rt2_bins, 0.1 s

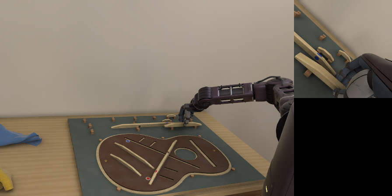R 444 -543 40, 4 -4 -100, 70 -71 6, 11, tips 13 27 104, 20 51 105, 6 51 105, -8 34 53, -18 33 48. Base. Camera 206 566 558, 34 -87 -35, -91 -40 13

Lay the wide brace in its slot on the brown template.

0 128 129 131 128 128 128 255 128 128 128 128 128 128 128 128 128 128 128 128 128 128 128 128 128 128
